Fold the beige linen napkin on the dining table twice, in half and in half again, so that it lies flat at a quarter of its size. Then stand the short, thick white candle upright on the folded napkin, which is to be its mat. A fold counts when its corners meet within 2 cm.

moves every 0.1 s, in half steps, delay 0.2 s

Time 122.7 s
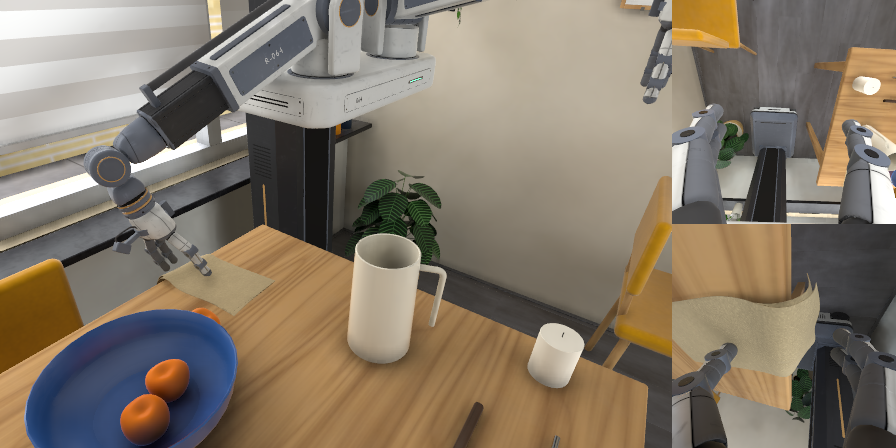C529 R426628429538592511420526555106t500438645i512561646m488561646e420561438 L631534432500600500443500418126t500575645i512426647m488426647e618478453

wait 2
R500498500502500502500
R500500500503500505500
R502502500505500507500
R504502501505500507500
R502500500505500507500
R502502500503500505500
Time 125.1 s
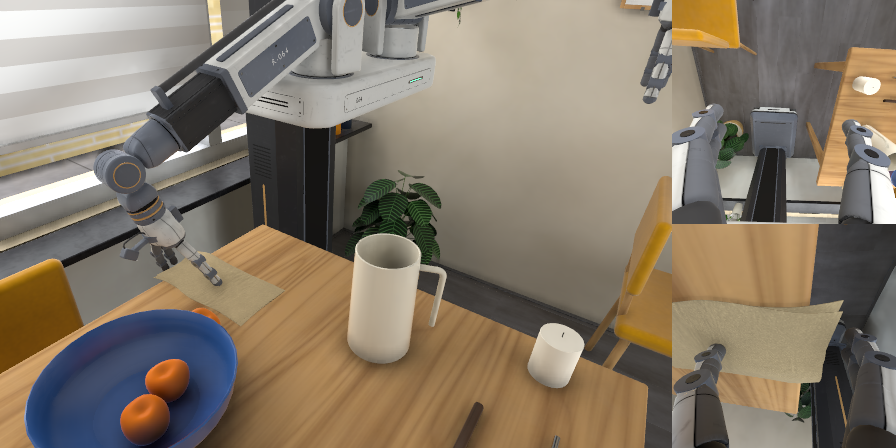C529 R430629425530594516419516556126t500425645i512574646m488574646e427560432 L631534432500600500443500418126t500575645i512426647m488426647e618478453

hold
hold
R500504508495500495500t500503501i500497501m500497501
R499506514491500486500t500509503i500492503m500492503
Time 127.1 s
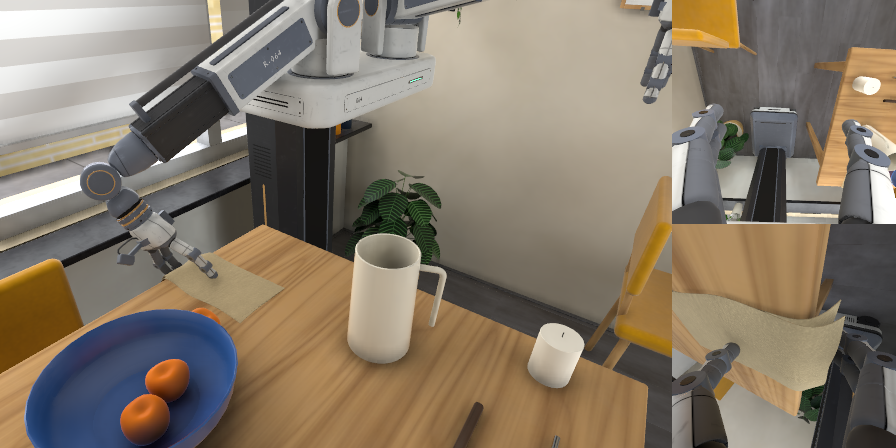C529 R431631426555584504427546550100t500441646i512558647m488558647e415568439 L631534432500600500443500418126t500575645i512426647m488426647e618478453

R500488502t500507500i500495500m500496500
R497484504502500502500t500505500i500495500m500496500
R495484503503500505500t500506500i500495500m500496500
R495484503503500505500t500503500i500495500
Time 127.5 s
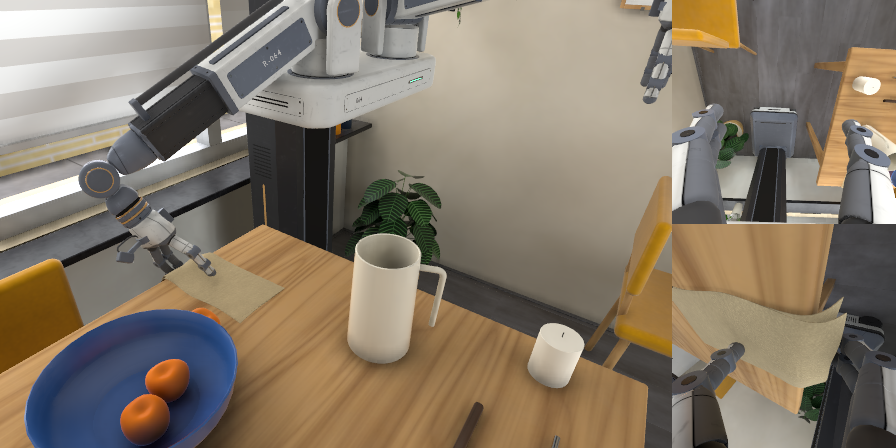C529 R431630426555583503427547550088t500448646i512553647m488553647e415567439 L631534432500600500443500418126t500575645i512426647m488426647e618478453

R497484504t500506500i500495500m500496500
R497484504502500502500t500504500i500495500m500496500
R497484504503500505500t500501500i500495500m500496500
R497486504t500500499i500495500m500496500
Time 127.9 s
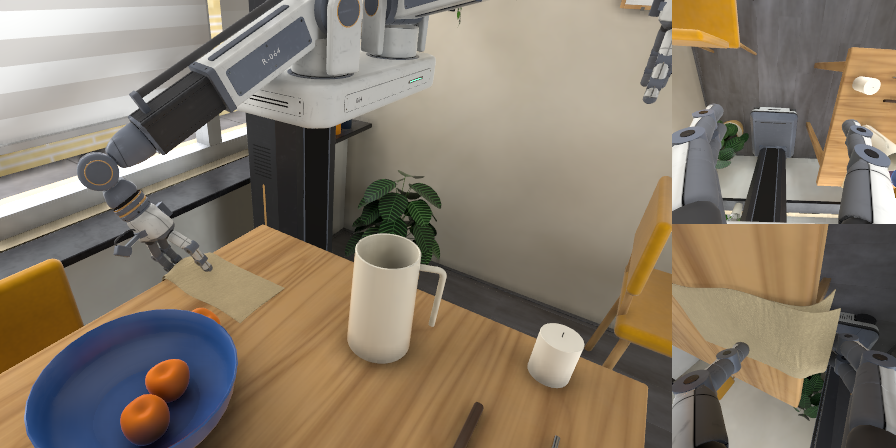C529 R430627427553585505426544551078t500453646i512547647m488549647e415564439 L631534432500600500443500418126t500575645i512426647m488426647e618478453

R499490504t500501500m500496500
Rt500502500m500496500
Rt500503500
R500498500t500505500i500495500m500495500
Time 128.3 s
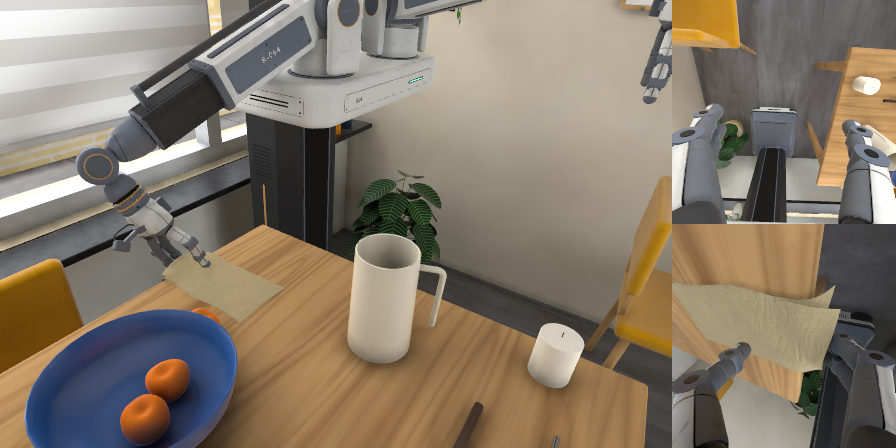C529 R429625427552585506425542552072t500454646i512542647m488544647e416561439 L631534432500600500443500418126t500575645i512426647m488426647e618478453

Rt500508499i500492499m500493499
R498498502502500502500t500505500i500495500m500496500
R495500503503500505500t500498500i500503500m500502500
R494504501503500505500t500491500i500510500m500509500
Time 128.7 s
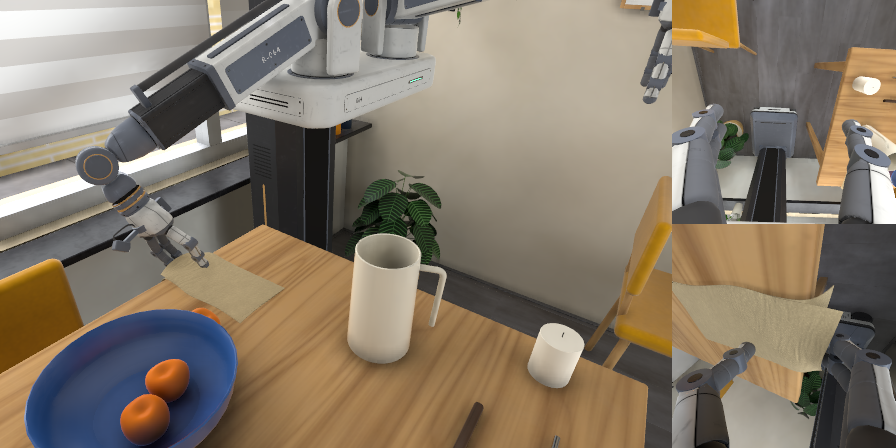C529 R429625427551586506425541552060t500460645i512537646m488539646e416561439 L631534432500600500443500418126t500575645i512426647m488426647e618478453

R494506501503500505500t500496500i500505500m500503500
R494510501503500507500t500491500i500510500m500509500
R494510501503500505500t500497500i500504500m500504500
R496510499t500492500i500509500m500509500
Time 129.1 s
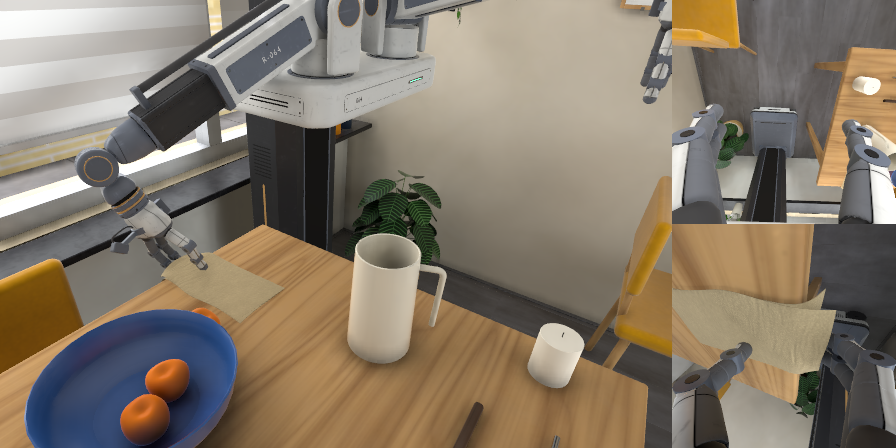C529 R428626427548587508424537553071t500455645i512543646m488543647e416562438 L631534432500600500443500418126t500575645i512426647m488426647e618478453

R496512497t500497500i500504500m500503500
R498510498496500497500t500492500i500507500m500507500
R498508498495500495500t500497500i500503500m500503500
R500508498494500491500t500493500i500507500m500507500
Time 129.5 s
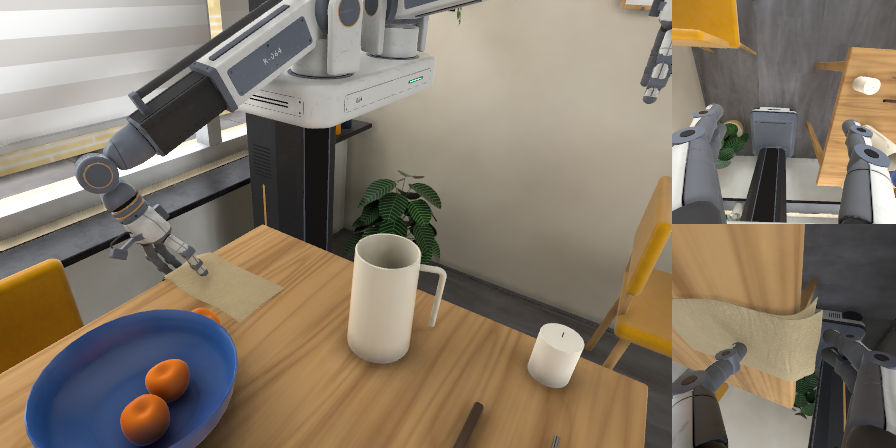C529 R427629427547588509423536553084t500449645i512550647m488550647e416564436 L631534432500600500443500418126t500575645i512426647m488426647e618478453

R503508496494500491500t500498500i500502500m500502500
R505506495494500491500t500493500i500507500m500507500
R509504494494500491500
R511504494493500493500
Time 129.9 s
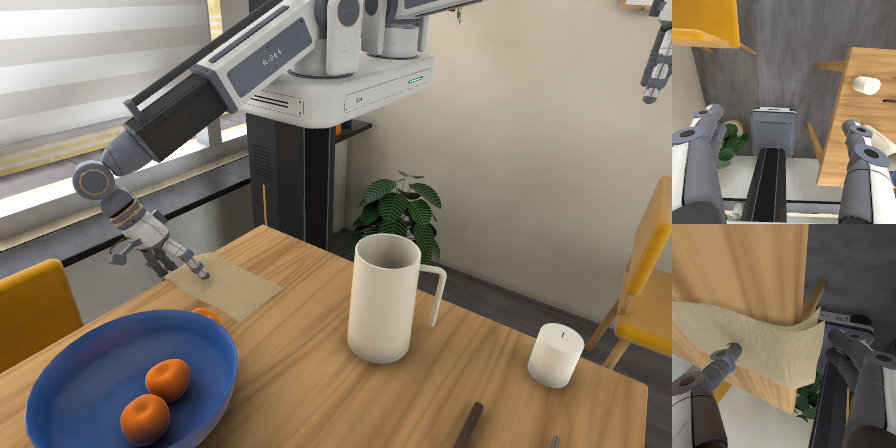C529 R427631426552585506425542552095t500443646i512556647m488556647e413567437 L631534432500600500443500418126t500575645i512426647m488426647e618478453

R514502493493500493500t500501500i500499500m500499500
R514500493495500493500
R512498492497500495500t500504500i500497500m500497500
R507496497t500504500i500499500m500499500
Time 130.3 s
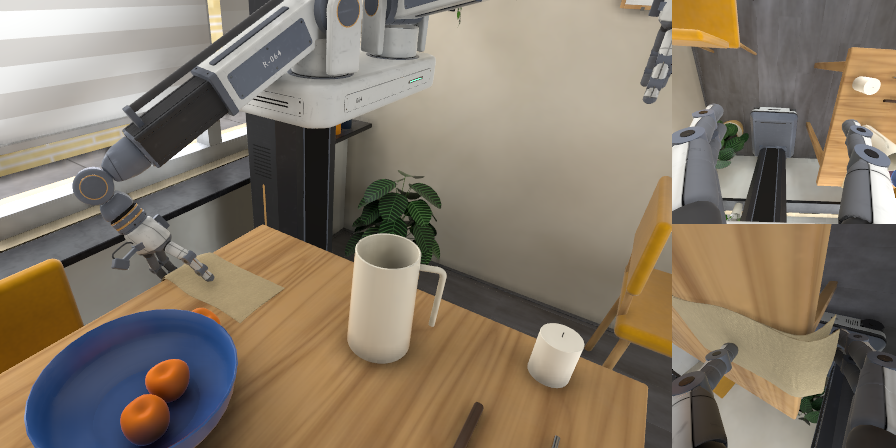C529 R429632424557582502428549549104t500439646i512560647m488560647e412570437 L631534432500600500443500418126t500575645i512426647m488426647e618478453

R499494504500500502500t500513501i500492501m500493501
R493492507502500502500t500503500i500496500m500496500
R490490508503500505500i500496500
R490490508505500505500t500498499i500497499m500498499
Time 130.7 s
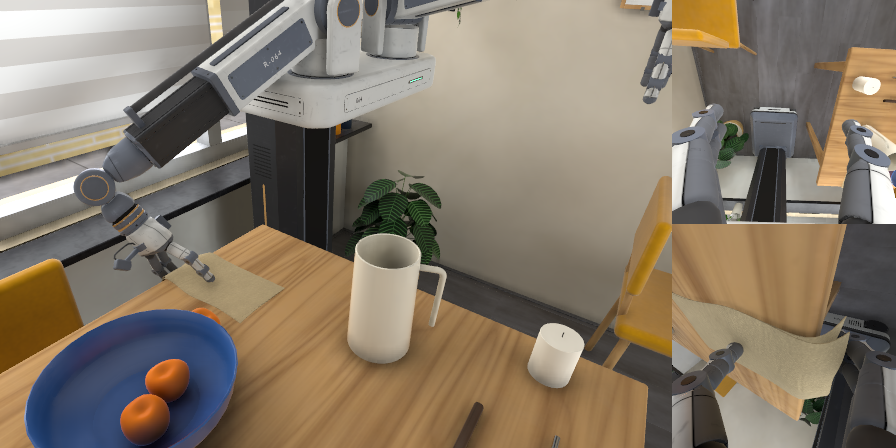C529 R431632424558581501429550549090t500448646i512555647m488555647e413570437 L631534432500600500443500418126t500575645i512426647m488426647e618478453

R493488507503500505500i500496499m500497499
R493484505503500505500t500502500i500496500m500496500
R495480505503500507500t500504500i500495500m500495500
R497480504503500505500t500504500i500495500m500495500
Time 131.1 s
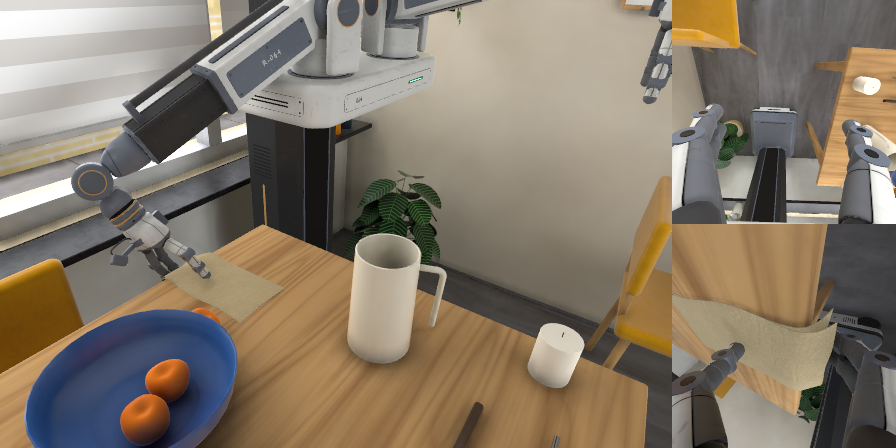C529 R429630425555583503427547550087t500447645i512550646m488551647e412568437 L631534432500600500443500418126t500575645i512426647m488426647e618478453

R499480504503500505500i500495500m500495500
R500478502503500505500t500503500i500495500m500495500
R502478500t500503500i500497500m500496500
R502486500502500502500t500503500m500497500
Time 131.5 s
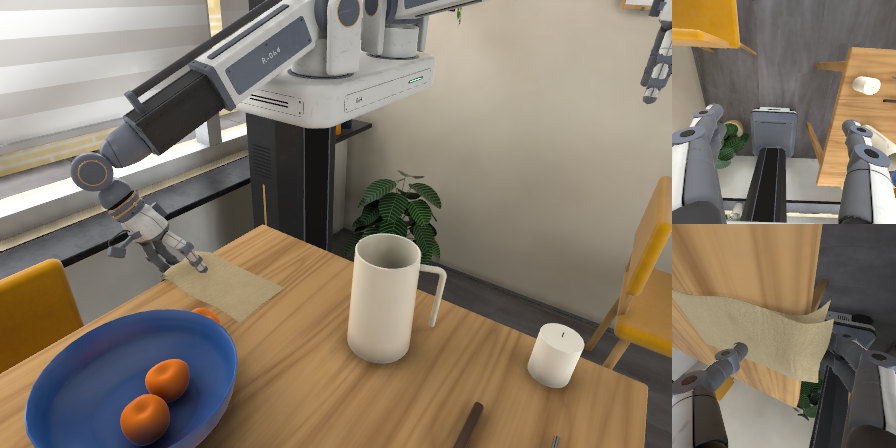C529 R428626425552585505425542551078t500451645i512545646m488546647e414563437 L631534432500600500443500418126t500575645i512426647m488426647e618478453

Rt500503500
R500498502t500499500i500499500
Rt500507500i500493500m500494500
R502498502t500501500i500501500m500501500
R507498505
